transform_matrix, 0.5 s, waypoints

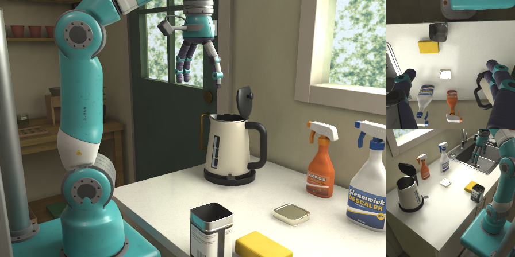R 267 -106 392, 2 0 -100, -2 100 0, 97, tips 0 -56 123, 10 55 124, -10 55 124. Camera -188 -685 477, 59 77 -25, 80 -61 0
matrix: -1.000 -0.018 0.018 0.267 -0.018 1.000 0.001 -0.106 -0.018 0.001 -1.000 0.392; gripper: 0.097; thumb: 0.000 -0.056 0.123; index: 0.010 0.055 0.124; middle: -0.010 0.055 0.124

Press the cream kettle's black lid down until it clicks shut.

matrix: -0.968 -0.181 0.173 0.366 -0.171 0.983 0.071 -0.062 -0.183 0.039 -0.982 0.368; gripper: 0.065; thumb: 0.000 -0.042 0.122; index: 0.010 0.034 0.123; middle: -0.010 0.034 0.123
